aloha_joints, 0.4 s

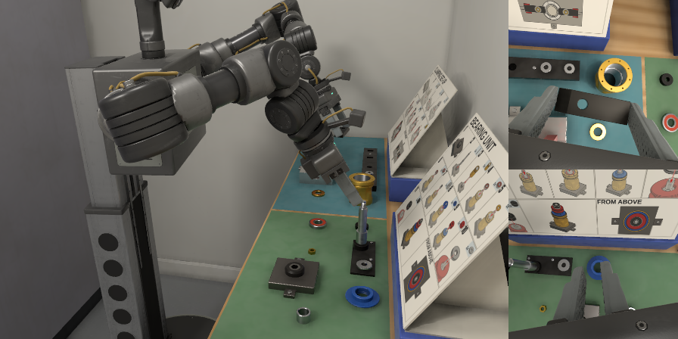R joints 117 65 -99 117 -75 -6 -45, 550 -399 244, 54 8 -84, 14 -99 0, 19. L joints 117 28 -109 119 -64 -11 -17, 560 147 209, 49 -16 -86, -30 -95 0, 80. Torso joints 739. Base. Camera 474 -1168 608, -13 92 -37, 99 13 -4
[2.049, 0.491, -1.907, 2.082, -1.116, -0.198, -0.301, 0.73, 2.038, 1.134, -1.731, 2.049, -1.303, -0.107, -0.792, 0.17, 0.739, 0.000, 0.000, 0.000]

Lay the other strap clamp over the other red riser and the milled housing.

[2.068, 0.506, -1.901, 2.105, -1.133, -0.181, -0.277, 0.64, 2.039, 1.134, -1.731, 2.052, -1.305, -0.108, -0.789, 0.17, 0.739, 0.000, 0.000, 0.000]
